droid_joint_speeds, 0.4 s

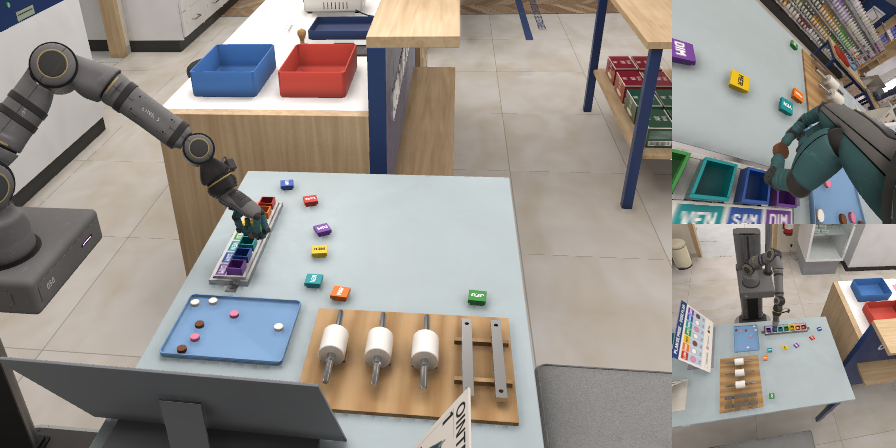R joints -61 45 -45 101 0 21 56, 541 143 909, 0 0 -100, 91 -41 0, 7, tips 15 25 90, 15 51 91, 6 38 53. Torso joints 582. Base. Camera 939 -1057 1682, -15 84 -51, 99 15 -5

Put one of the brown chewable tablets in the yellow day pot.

[-0.06, -0.06, 0.33, -0.12, -0.13, -0.16, -0.34, 1.00, 0.000, 0.000, 0.000, 0.000, 0.000, 0.000, 0.000, 0.000, 0.000, 0.000, 0.000, 0.000, 0.000]
